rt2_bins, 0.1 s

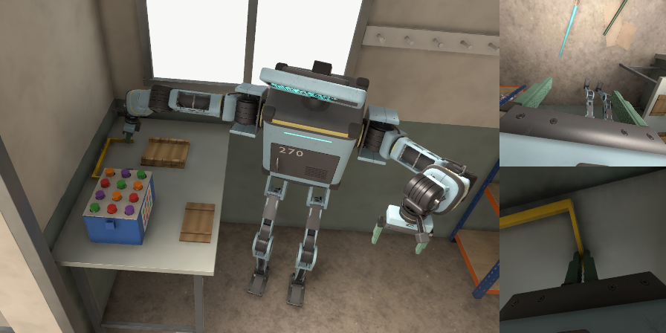R -54 -848 18, 6 -25 -97, -97 -24 0, 6. L 528 307 377, 0 0 -100, 0 -100 0, 110. Base. Camera 1318 17 1255, -74 -14 -66, -24 97 7

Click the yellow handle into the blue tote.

0 127 134 128 128 128 128 247 128 128 128 128 128 128 0 128 128 128
